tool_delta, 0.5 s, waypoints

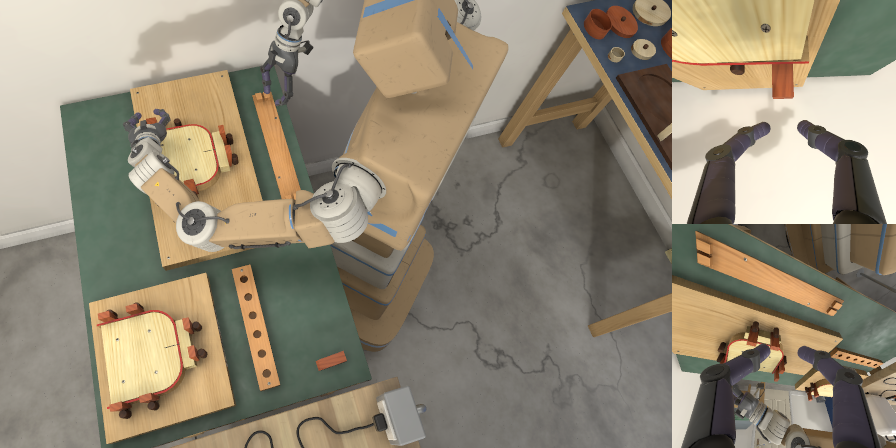R -95 1085 803, -25 93 -28, 62 -7 -78, 31, tips 0 -24 146, 0 24 146. L -434 1181 795, -25 47 85, -96 1 -29, 31, tips 0 24 146, 0 -24 146. Base. Camera 1327, 6 92 38, 100 -6 0

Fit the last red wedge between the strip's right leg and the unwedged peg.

R500500500t500500500i500500500 L491499495500500500501t500500500i500500500 B500500500
